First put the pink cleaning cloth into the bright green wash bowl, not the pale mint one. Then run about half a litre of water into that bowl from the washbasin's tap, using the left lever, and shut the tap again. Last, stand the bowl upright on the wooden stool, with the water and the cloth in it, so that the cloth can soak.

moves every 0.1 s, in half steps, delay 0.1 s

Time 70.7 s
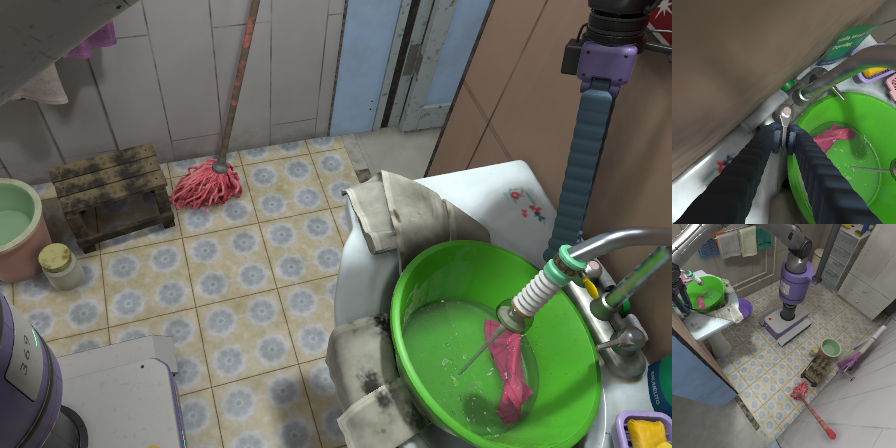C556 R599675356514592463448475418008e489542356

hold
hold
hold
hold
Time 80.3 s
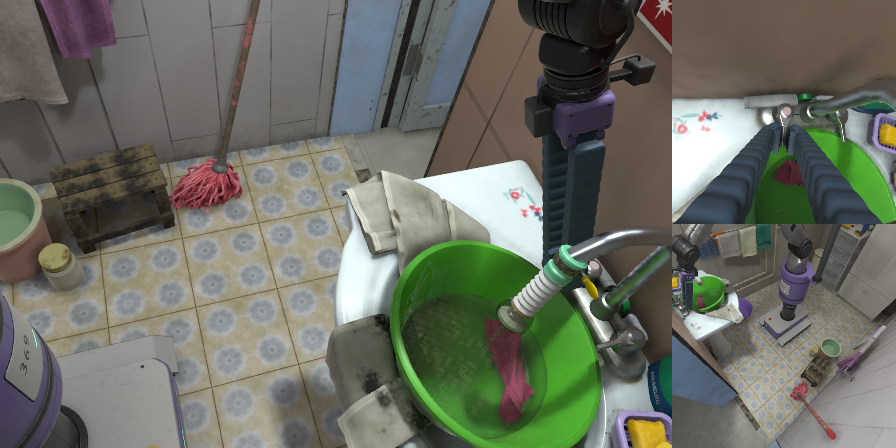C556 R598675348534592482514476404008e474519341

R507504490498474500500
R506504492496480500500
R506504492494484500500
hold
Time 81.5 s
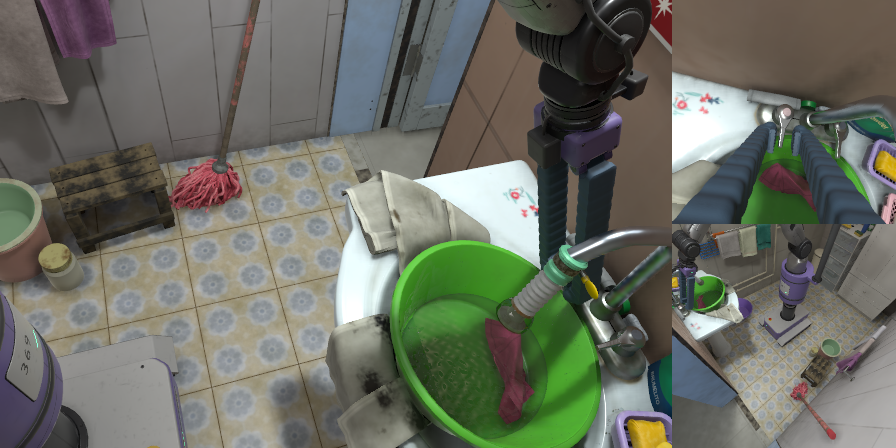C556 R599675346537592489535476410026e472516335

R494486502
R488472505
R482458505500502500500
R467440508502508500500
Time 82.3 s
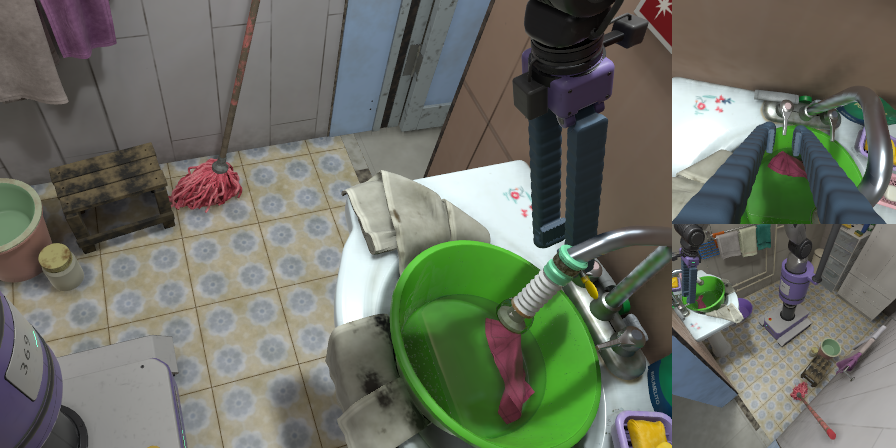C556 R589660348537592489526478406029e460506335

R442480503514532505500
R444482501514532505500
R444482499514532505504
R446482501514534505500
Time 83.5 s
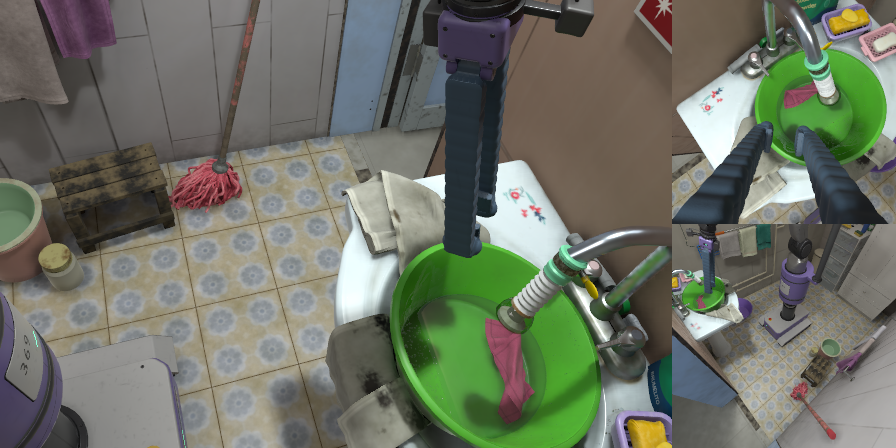C556 R553649348524597493454505412038e437492330

R463498482510534505500
R467502474510534505500
R472508468508534502500
R478514465508534500500
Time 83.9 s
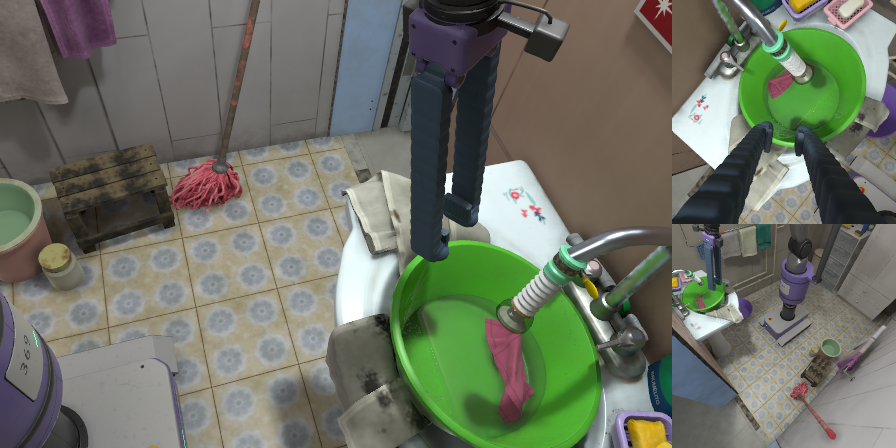C556 R545649344521598495433510427038e433489327

R482518463508534500500
R484520459508534500500
R482520459506534500500
R482518459506534498500
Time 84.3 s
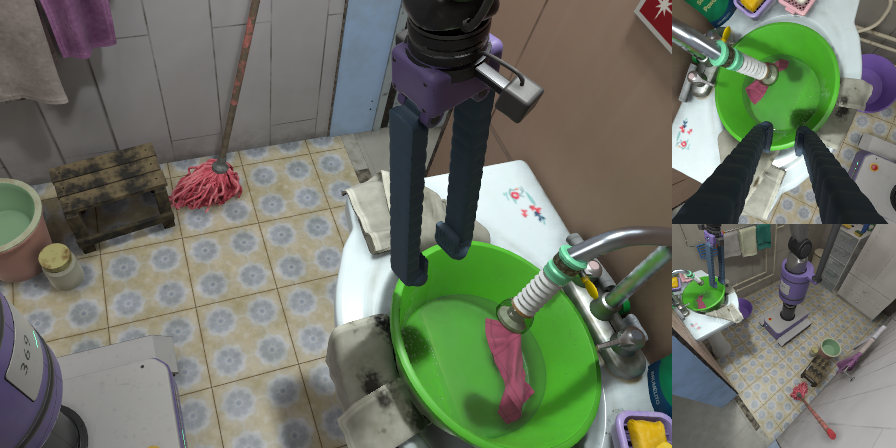C556 R541653336519598496416514447038e432489323

R482520459506534498500
R482520459508534498500
R482520463508534500500
R484518465506532500500
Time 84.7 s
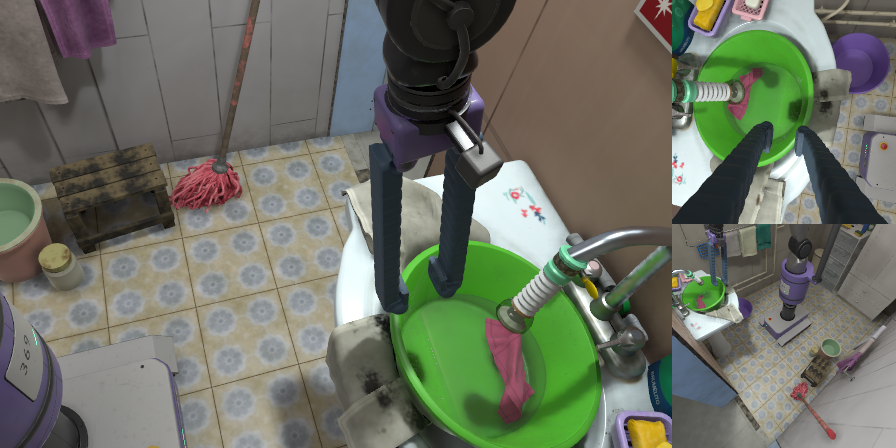C556 R537658328519598497406518471038e431488320

R484516469504528500500
R487512477502520500500
R491506483502514500500
R496502492
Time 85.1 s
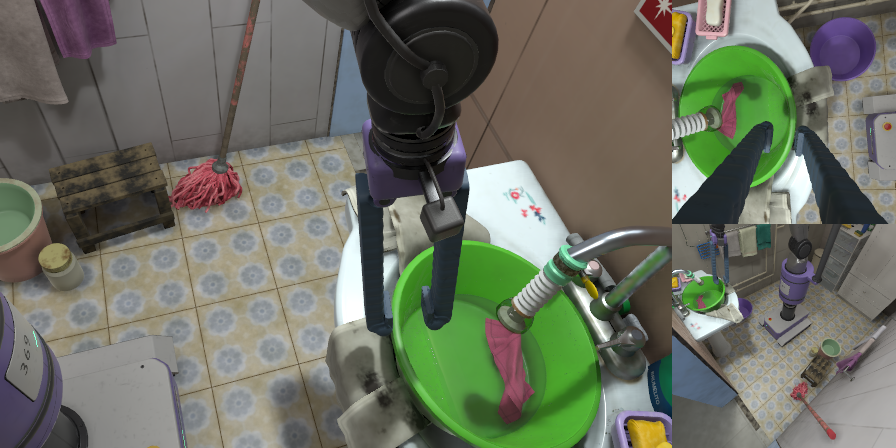C556 R534662321519598498402518492038e432488317

hold
hold
hold
hold
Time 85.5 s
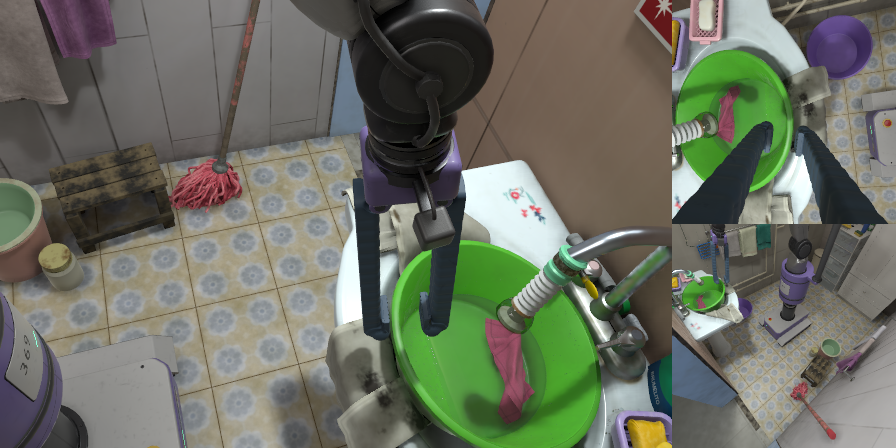C556 R534662320519598497402518495038e432488317

hold
hold
R500498500
hold
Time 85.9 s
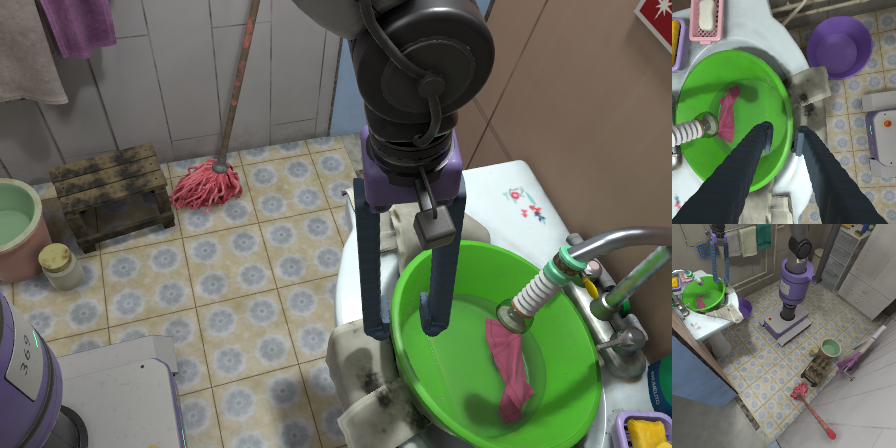C556 R534662320518598497402518495038e432488317

hold
hold
R500512498
R500528496500500498497
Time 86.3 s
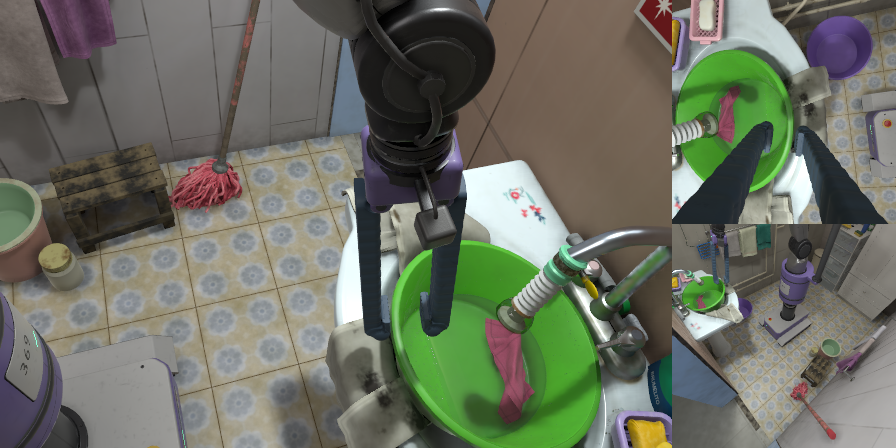C556 R534663320518598497402518495038e432488317

R502540496
R500542496
R502540496
R504536496500502498497
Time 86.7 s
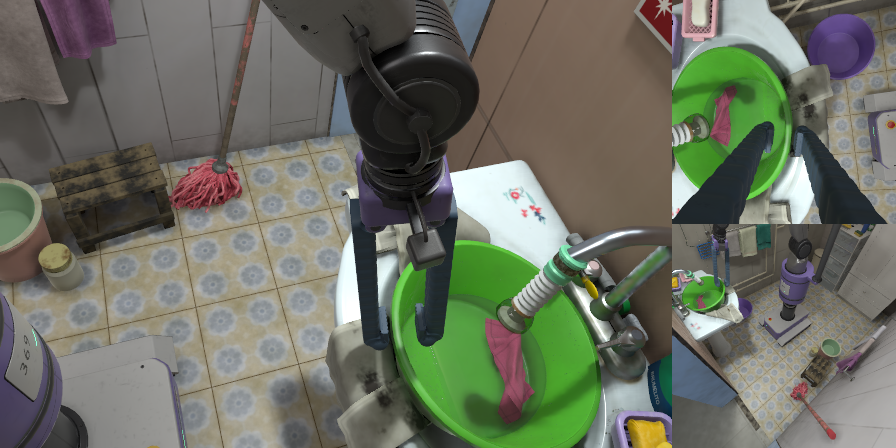C556 R535671319519598497402519495035e437491317

R504532498
R504528500
R504526500
R502522498
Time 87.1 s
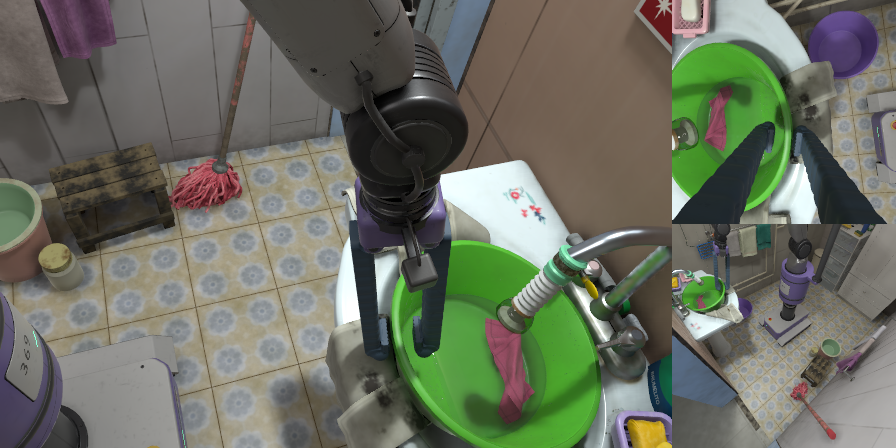C556 R536678319520598497402520496032e443493317

R502510498
R500500500
hold
R500500500500500500468
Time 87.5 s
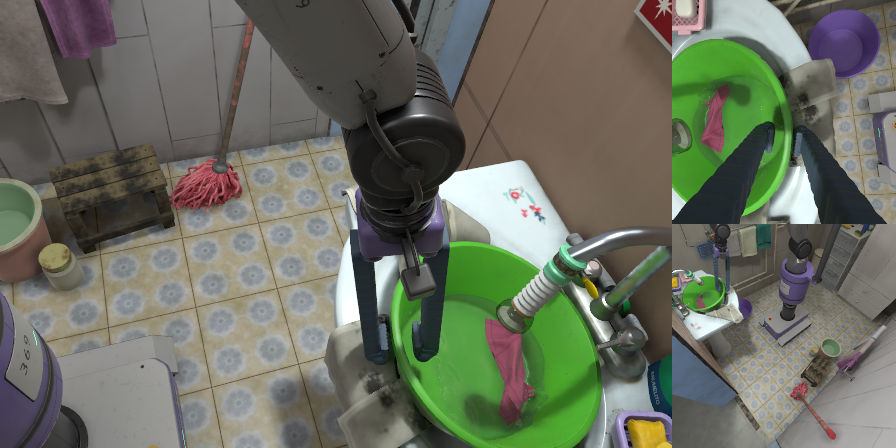C556 R536681319520598497402520496032e446495317

hold
hold
hold
hold
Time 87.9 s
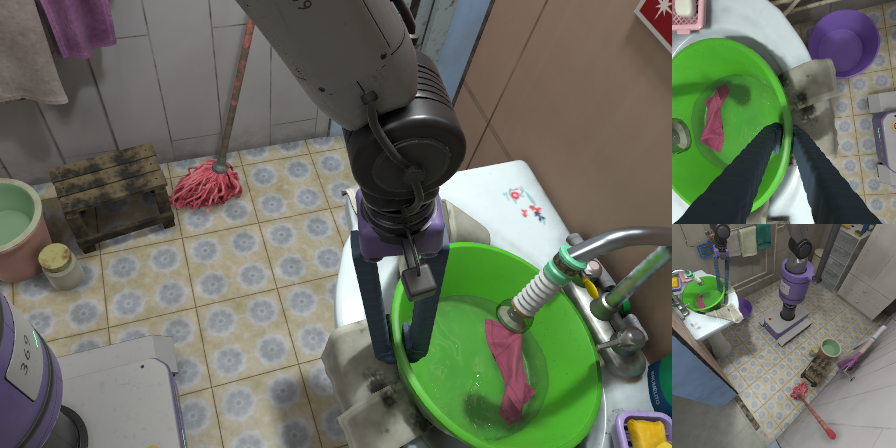C556 R536682319520598497402519495003e446495317

hold
hold
hold
hold
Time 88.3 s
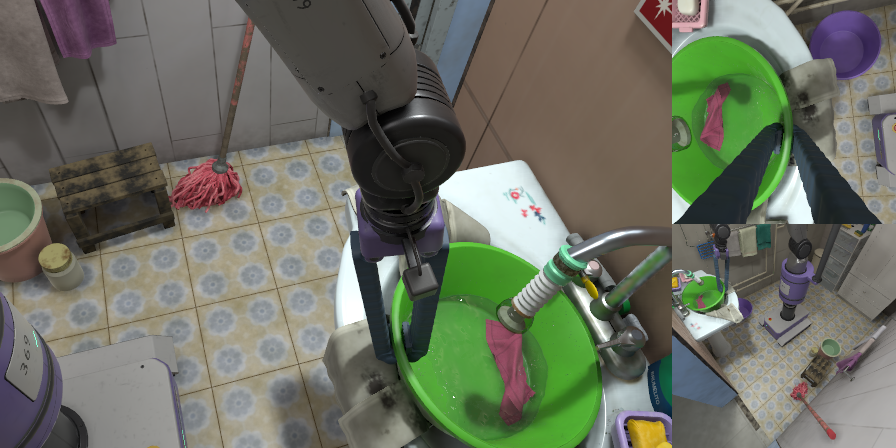C556 R536682319519598497402519494003e446495317

hold
hold
hold
hold
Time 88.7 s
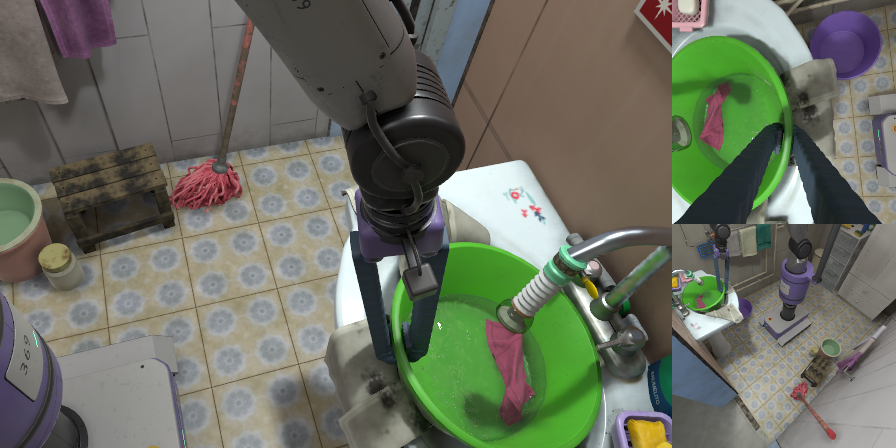C556 R536682319520598497402519493003e446495317

hold
hold
hold
hold
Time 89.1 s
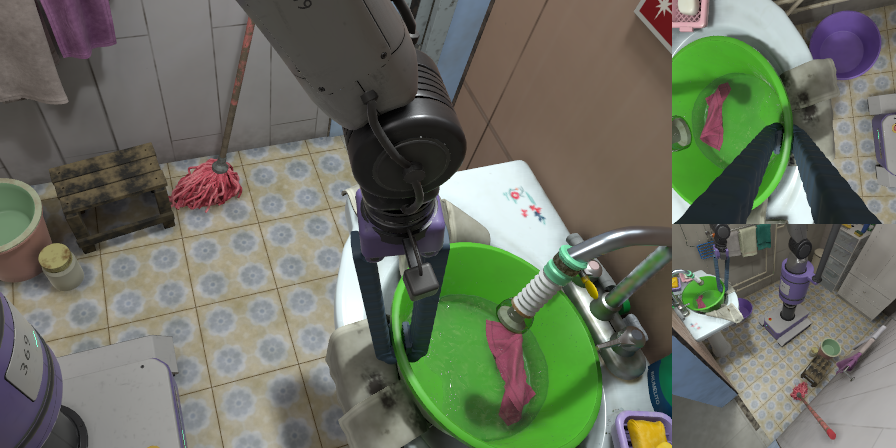C556 R536682319519598497402519494003e446495317

hold
hold
hold
hold
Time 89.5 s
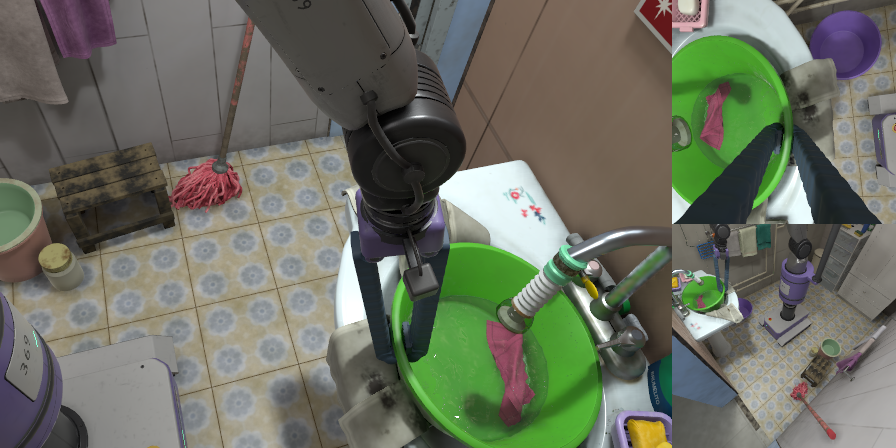C556 R536682319519598497402519494002e446495317

hold
hold
hold
hold
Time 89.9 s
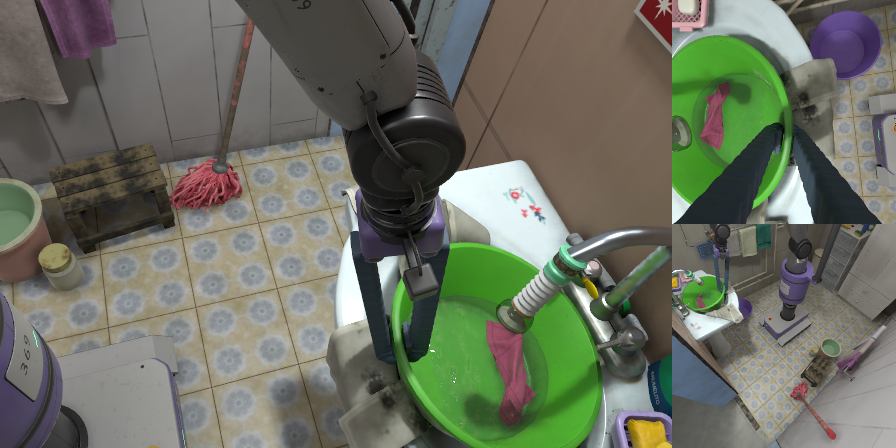C556 R536682319520598497402519494002e446495317

hold
hold
hold
hold
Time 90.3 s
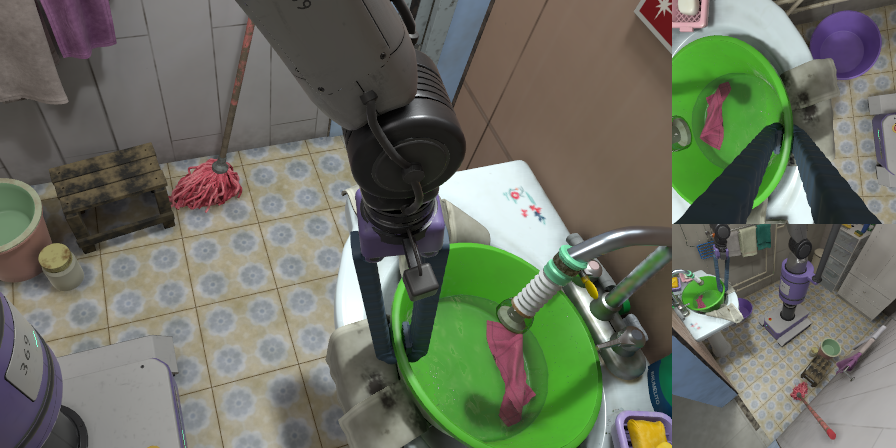C556 R536682319519598497402519494002e446495317

hold
hold
hold
hold
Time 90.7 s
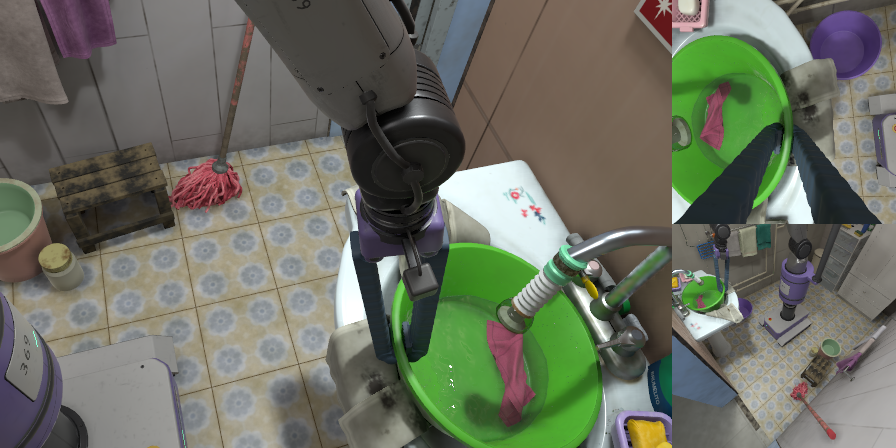C556 R536682319520598497402519494002e446495317

hold
hold
hold
hold
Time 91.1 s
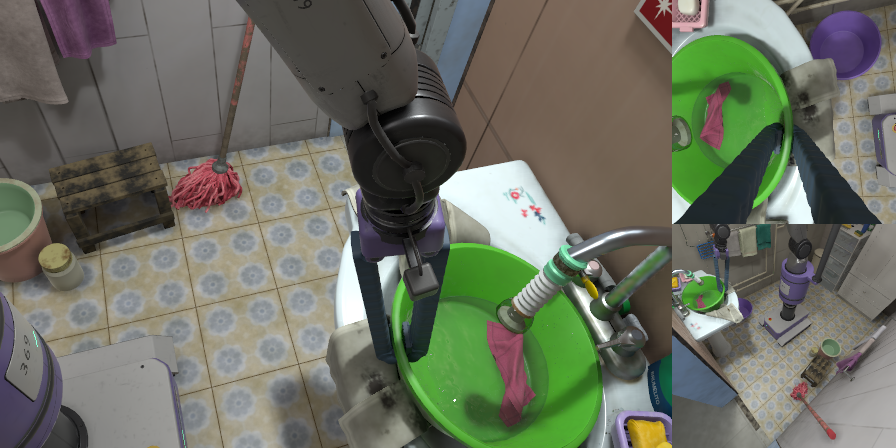C556 R536682319519598497402519494002e446495317

hold
hold
hold
hold
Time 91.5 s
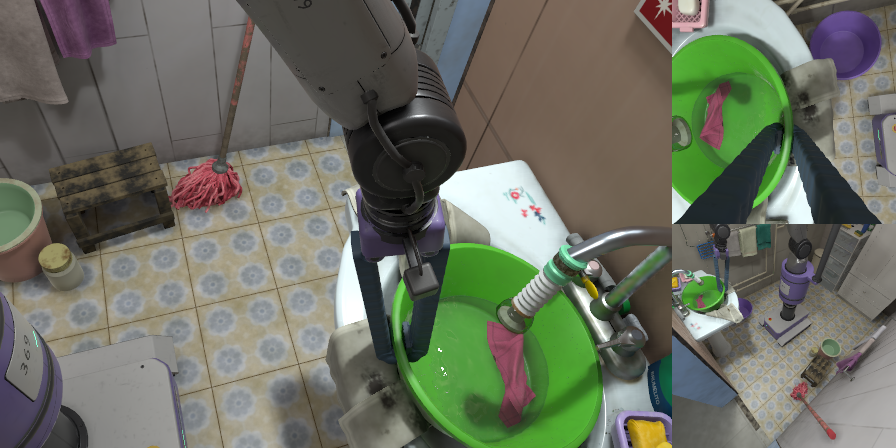C556 R536682319519598497402519494002e446495317

hold
hold
hold
hold
